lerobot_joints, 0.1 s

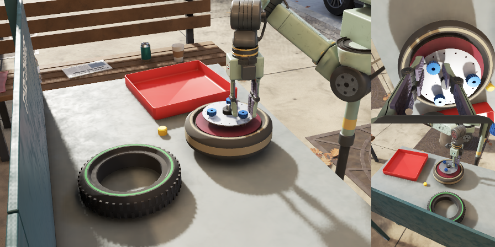R joints 63 117 -66 116 -55 96 162, 594 35 1010, 0 1 -100, 98 -19 0, 33. Torso joints 599. Camera 1036 962 1547, -25 -83 -49, -95 31 -4
{"j1.pos": 62.8, "j2.pos": 117.2, "j3.pos": -66.5, "j4.pos": 116.3, "j5.pos": -55.0, "j6.pos": 96.4, "j7.pos": 162.1, "grip.pos": 28, "t1.pos": 599.0}

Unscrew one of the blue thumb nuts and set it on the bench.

{"j1.pos": 62.8, "j2.pos": 117.2, "j3.pos": -66.6, "j4.pos": 116.2, "j5.pos": -55.0, "j6.pos": 96.4, "j7.pos": 162.0, "grip.pos": 13, "t1.pos": 599.0}
